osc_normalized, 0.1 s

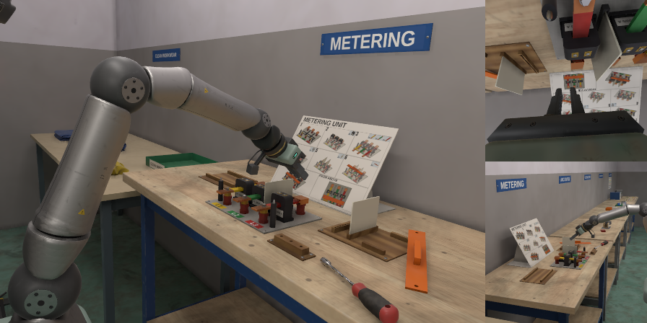R 691 34 140, 76 0 -65, 0 100 0, 15. Base. Camera -48 -696 385, 58 79 -21, 81 -59 4

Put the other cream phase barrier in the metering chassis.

[0.049, -0.153, 0.007, 0.000, 0.000, 0.000, 0.61, 0.000, 0.000, 0.000]
